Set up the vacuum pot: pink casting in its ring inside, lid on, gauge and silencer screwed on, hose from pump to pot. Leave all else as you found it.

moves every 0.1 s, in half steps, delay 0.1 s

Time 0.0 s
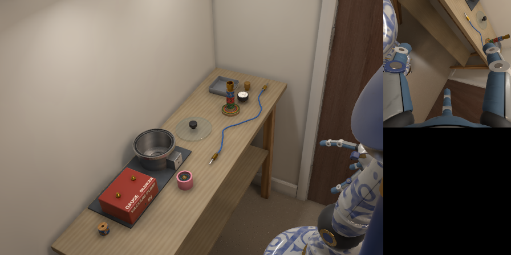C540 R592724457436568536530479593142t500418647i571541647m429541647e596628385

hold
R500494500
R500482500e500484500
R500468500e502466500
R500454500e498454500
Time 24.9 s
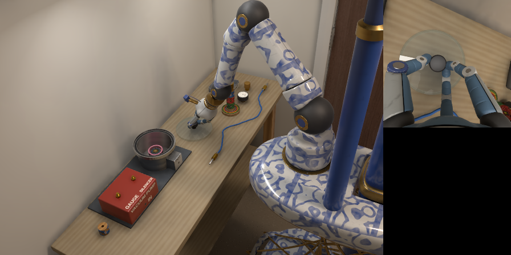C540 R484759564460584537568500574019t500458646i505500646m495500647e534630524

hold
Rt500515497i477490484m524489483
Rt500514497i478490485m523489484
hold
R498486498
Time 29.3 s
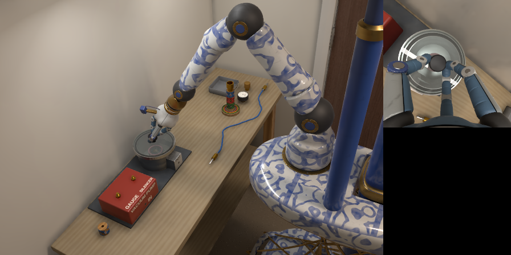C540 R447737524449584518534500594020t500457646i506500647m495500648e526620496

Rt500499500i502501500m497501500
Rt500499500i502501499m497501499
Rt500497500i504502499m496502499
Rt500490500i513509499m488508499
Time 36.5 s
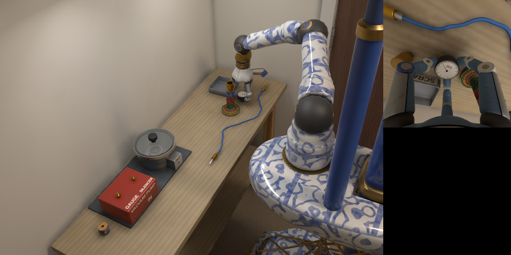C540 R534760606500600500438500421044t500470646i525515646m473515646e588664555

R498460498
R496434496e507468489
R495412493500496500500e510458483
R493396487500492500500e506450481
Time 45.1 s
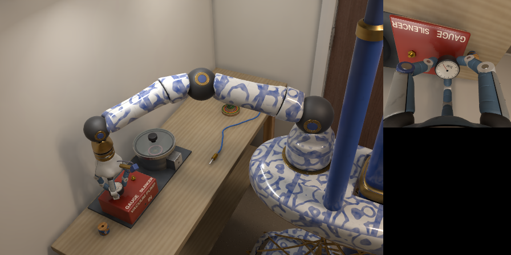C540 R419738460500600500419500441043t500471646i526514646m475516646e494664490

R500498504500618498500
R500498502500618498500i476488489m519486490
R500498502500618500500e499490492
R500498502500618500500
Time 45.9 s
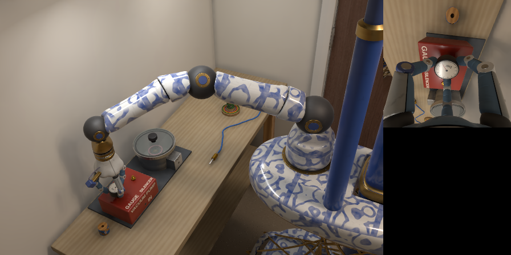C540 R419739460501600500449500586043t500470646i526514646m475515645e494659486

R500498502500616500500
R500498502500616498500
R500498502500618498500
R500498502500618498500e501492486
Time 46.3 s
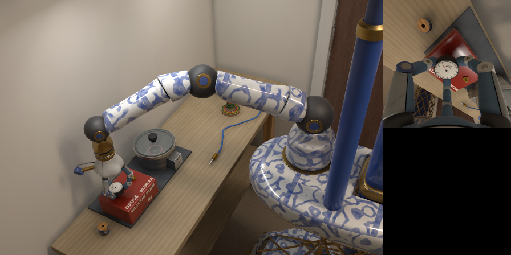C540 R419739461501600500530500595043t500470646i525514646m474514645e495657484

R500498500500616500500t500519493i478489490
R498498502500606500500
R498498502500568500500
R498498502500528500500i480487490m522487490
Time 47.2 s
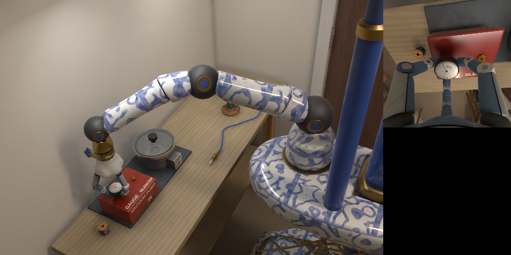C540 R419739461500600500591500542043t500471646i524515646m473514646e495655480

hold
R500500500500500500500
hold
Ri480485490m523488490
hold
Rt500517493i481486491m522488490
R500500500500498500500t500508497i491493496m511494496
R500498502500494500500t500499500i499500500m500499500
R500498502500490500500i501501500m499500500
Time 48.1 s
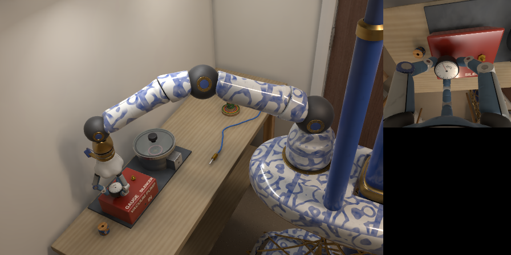C540 R419739461500600500591500542044t500470646i525515646m473515646e495655480

R498498500500484500500t500499500i501501500m499501500
R500500500500468500500t500499500i502501500m499501500
R500500500500446500500t500497500i503501500m498502500
R502500502500424500500
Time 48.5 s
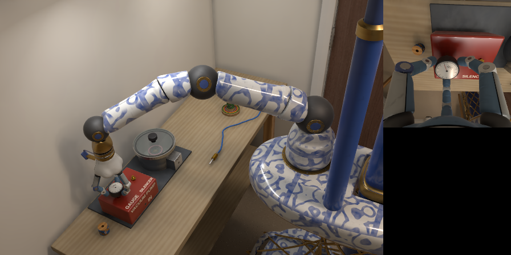C540 R419738461500600500582499558049t500468646i526517646m470516646e495655480

R500500500500404502500
R500500500500392502500t500499500i503501500m500501500
R500500498500390500500t500499500e500512518
R500500500500390500500
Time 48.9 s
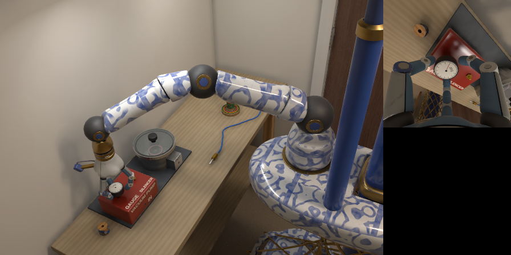C540 R419738461500600500536500593053t500465646i529517647m469517646e495656482

R500498502500390500500
R502498500500390500500t500499500
R500500500500390500500
R500500500498390500500e498514516
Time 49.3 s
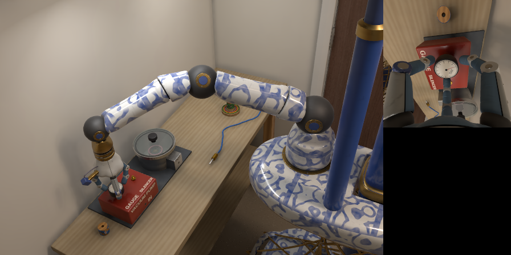C540 R419738461500600501450500587055t500464646i531518647m469517646e494658485

R500500500498388500500
R502500500500388502500
R500500500500390502500
R500498500500390502500
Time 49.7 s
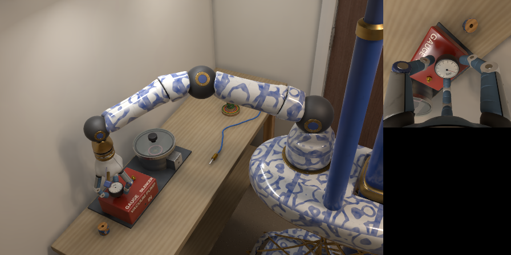C540 R419738461500600500403500525055t500464646i531518647m469517646e494660488

R500500502500390500500e497516510
R502500500500390500500
R500500500500390500500
R500498500500390502500
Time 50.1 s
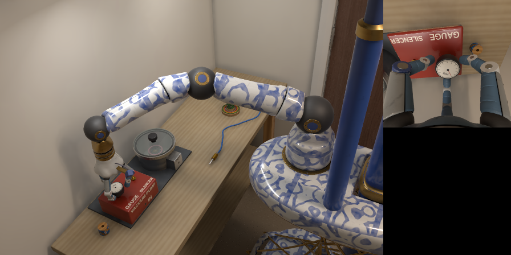C540 R419738461500600500414500449055t500464646i531518647m469517646e494663490

R500500500500390502500e499514512
R502500500500388500500
R500500500500388500500
R500498498500390500500
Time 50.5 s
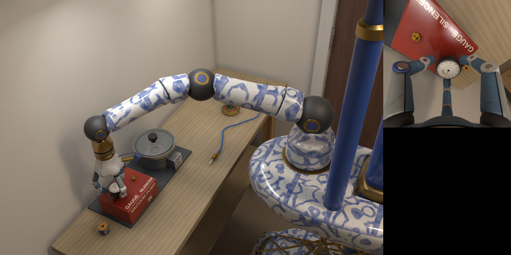C540 R419738461501600500477500403055t500464646i531518647m469517646e494665492

R500500500500390502500
R500500500500416502500
R500500500500460500500
hold
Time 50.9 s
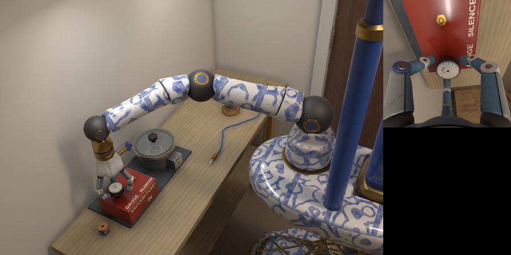C540 R419738461500600500541500409055t500464646i531518647m469517646e493666492

R500500500500500500500
Ri500499500
Rt500504500i496497500m504498500
hold
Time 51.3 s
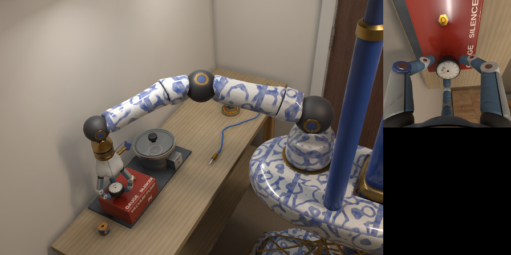C540 R419738461501600500542500409055t500464646i531518647m469517646e493666492

Rt500504500i496498500
Rt500504500i499500500m501500500
Rt500504500i500501500m500501500
Rt500504500i500500499
Rt500501500
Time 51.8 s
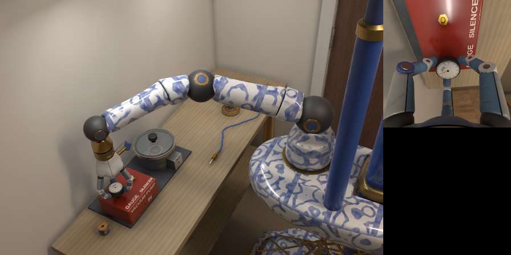C540 R419738461501600500542500409048t500471646i529517647m471517646e493666492

Rt500506498i490494497m509494497
Rt500512495i481489493m518489493
Rt500518493i476486489m524486489
R500498500500510500500t500517493
R500498500500524500500i477488490e500502502
R500498500500550500500m522487490
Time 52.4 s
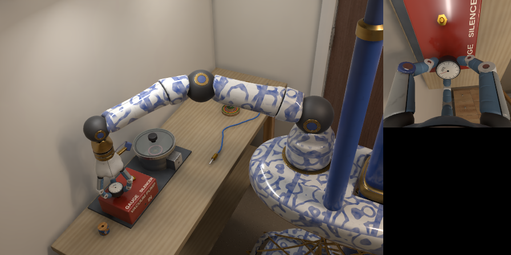C540 R419739461501600500538500407043t500473646i527514646m474515646e493666492

R500498500500576500500
R500498500500596500500
R500498500500608500500e500492496
R500498500500616498500
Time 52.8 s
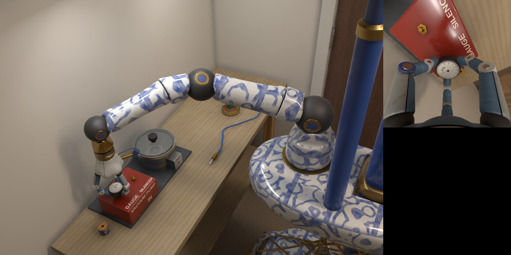C540 R419739461500600500482500402043t500472646i527514646m474515646e494665492

R498498500500618498500
R498498500500616500500
R498498500500616500500i475490490m521487490e501492494
R498498502500618498500
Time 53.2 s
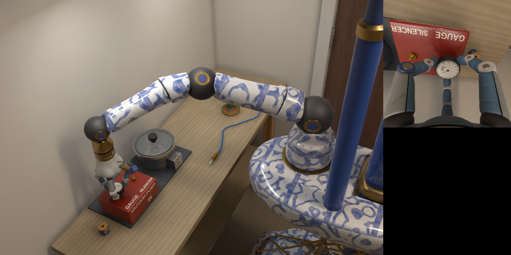C540 R419739461500600500415500447043t500472646i527514646m474515646e494663490

R498498502500618498500
R498498502500616500500
R498498502500616500500e501490492
R498498502500618500500
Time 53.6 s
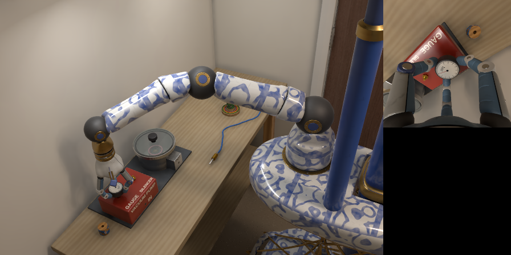C540 R419739460500600500401500517043t500471646i527514646m474514646e494661488

R498498504500618500500
R498498504500616498500i477491490m521489490
R498498504500616498500e501494490
R500498504500618500500
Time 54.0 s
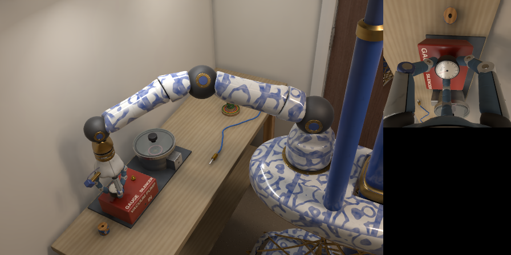C540 R419739460500600500446500584043t500471646i526514646m473514646e494659485

R500498504500618500500
R500498504500616498500
R500498504500616498500e501494486
R500498504500612500500
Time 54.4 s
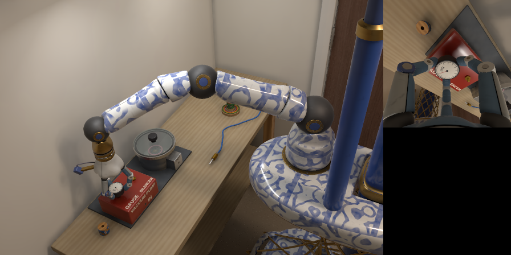C540 R419739460500600500526500596043t500471646i526514646m473514646e495656483

R500496504500602500500
R500496502500572498500i479490491m523490490
R500496502500534498500
hold
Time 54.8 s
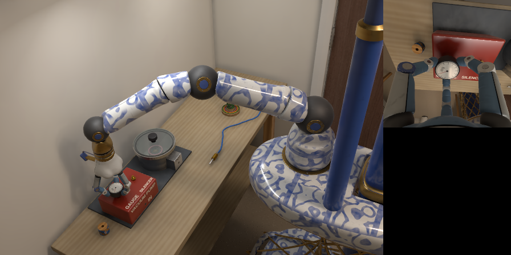C540 R419739460501600500583500555043t500472646i525515646m472514646e495655480

hold
R502498502500496500500t500513495i485492494m517492493
R502498502500494500500t500504499i495498499m505498499
R502496502500488500500t500499500i501500500m500501500
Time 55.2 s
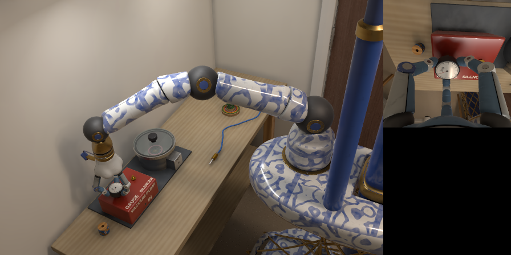C540 R419739460501600500584499555043t500471646i525515646m472514646e495655480

R502498502500480500500t500499500i501501500m499501500
R502498502500458502500t500499500i502501500m499501500
R502500500500436502500t500499500i502501500m499501500e498504518
R500500500500414500500t500497500i503502500m498502500
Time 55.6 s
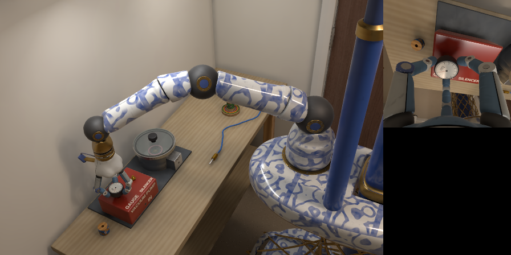C540 R419738461500600500570500572048t500468647i527516646m470515646e495655481

R500500500500398500500t500498499
R500500500500390500500t500498499i502501500m500501500
R502498500500388500500
R500498500500388502500t500499500i502500500m500501500
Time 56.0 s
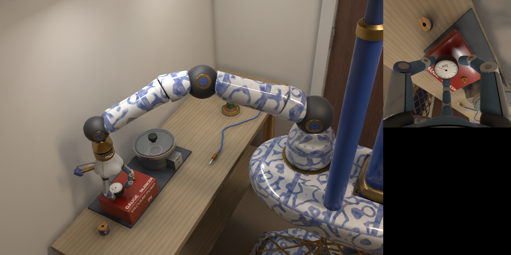C540 R419738461500600501505499600053t500466646i529517646m469516647e495657483

R500500500500386502500t500499501m500501500e498512520
R500500500500386500500
R500500502500388500500m500501500
R500500500500388500500i500501500
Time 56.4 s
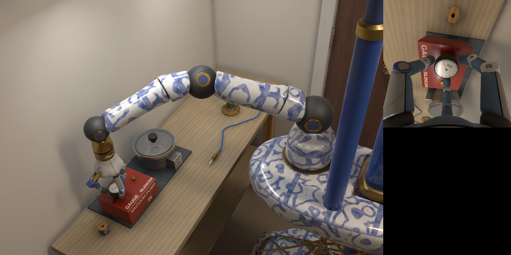C540 R419738461500600501431500572055t500464647i531517646m469517647e494659486

R502500500500388500500
R500500500500388500500
R500498500498388500500e501514514
R500498500500388500500
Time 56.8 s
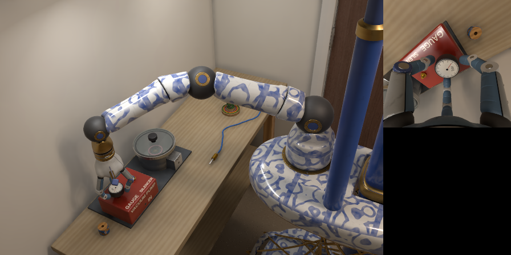C540 R419738461500600501401500510055t500464647i531518646m469518647e494661488

R500500500500388502500
R500500498500388502500
R502500500500388500500e499514510
R500500502500388500500
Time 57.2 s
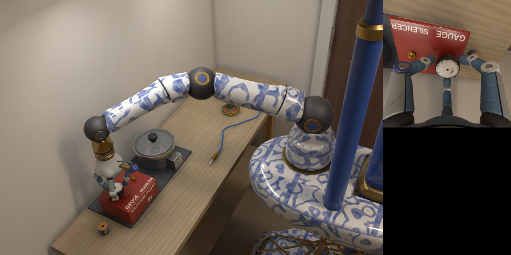C540 R419738460500600500431500428055t500464647i531518646m469518647e494663490

R500500502500388500500
R500498500500388502500
R502500498500388502500
R500500500500388502500e497512508
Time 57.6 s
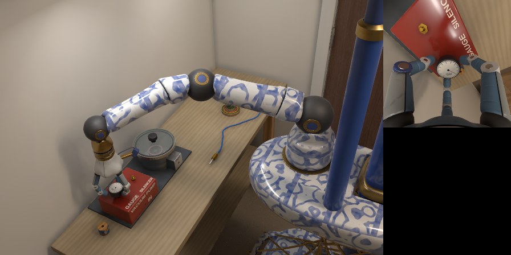C540 R419738461500600500503500400055t500464647i531518646m469518647e493665492

R500500500500394500500
R500500500500432500500
hold
hold
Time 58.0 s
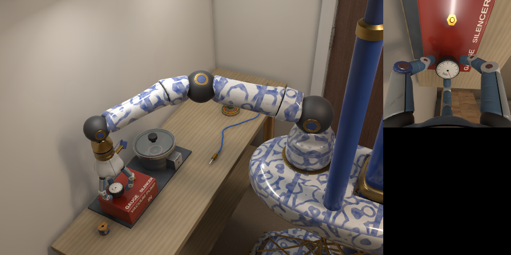C540 R419738461501600500559500420055t500464647i531518646m469518647e493667493

R500498502500500500500
hold
hold
Rt500503500i498499500m502499500
Rt500505500i496497500m504498500
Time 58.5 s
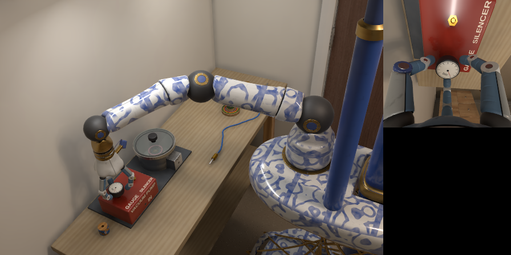C540 R419738461501600500560500420055t500464647i531518646m469518647e493667493

Rt500505500
Rt500505500i496498500m504498500
R500500500t500505500i496498500m499500500
Rt500503500i501500500m499500500
Rt500507498i492495497m510494497
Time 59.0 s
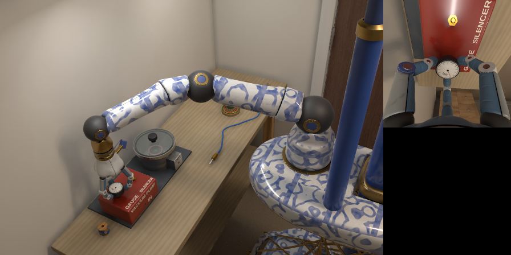C540 R419738461501600500560500420047t500471647i527516647m471517647e493667493

Rt500513495i483490493m519489493
R500500500500502500500t500519492i476486489m525486489
R500500500500516500500t500518492m523487489
R500500500500534500500
R500500500500560500500
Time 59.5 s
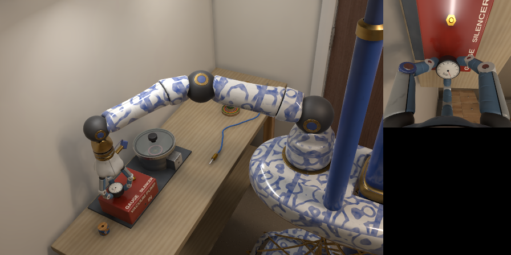C540 R419738461501600500553500415042t500473646i526514646m474516646e493667492

R500498500500584500500e500496500
R500498500500602500500
R500500500500612500500
R500498500500616498500
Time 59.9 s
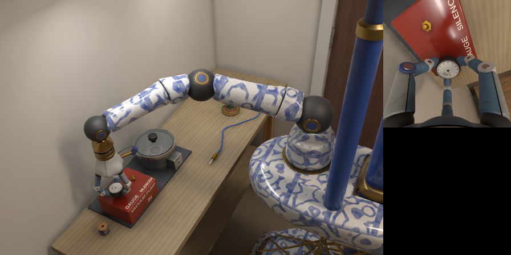C540 R419738461500600500495500400042t500473646i527514646m474516646e493666492

R498498500500618498500e499494490
R498498500500618500500
R498498500500616500500i475490489m520486490
R498498500500616500500
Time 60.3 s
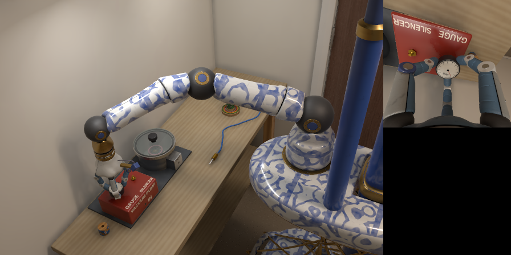C540 R419739461500600500422500437042t500472646i527513646m475516646e494664491

R498498502500618498500e499494490
R498498502500618498500
R498498502500616500500
R498498504502616500500
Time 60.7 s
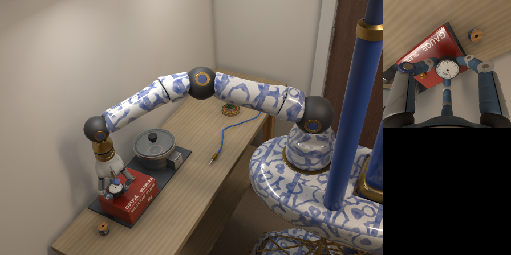C540 R419739460501600500401501515043t500472646i526513646m474515646e494661489

R498498504500618500500e499492492
R498498504500618500500
R498498504500616500500
R498498504500616498500
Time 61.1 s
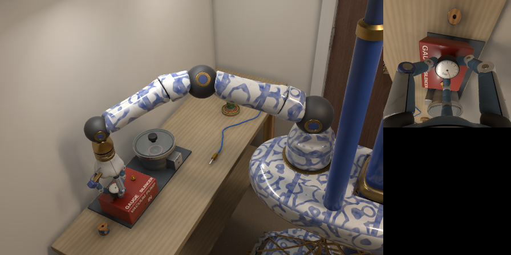C540 R419739460500600500445500584042t500472646i526513646m474514646e494659487

R500498504500618498500
R500498504500618500500e501490490
R500498504500616500500
R500498504500616498500
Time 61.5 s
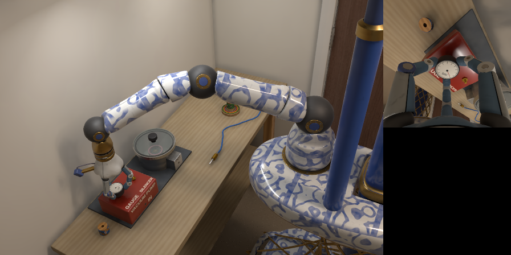C540 R419739460500600500525500597042t500471646i525514646m473514646e495657483

R500498504500612498500
R502498504500584500500
R502498502500550500500i478489490m523489490e502496500
R502498502500522500500
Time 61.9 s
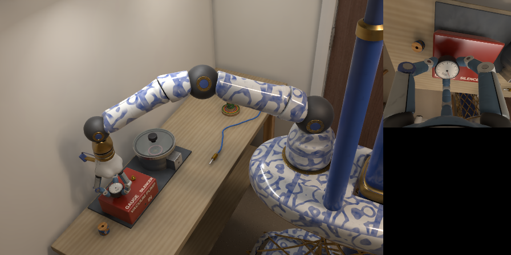C540 R419739460500600500580500559043t500472646i525514646m472514646e495655481

R502496502500508500500
hold
hold
R502498502500496500500t500515494i483492493m517492493
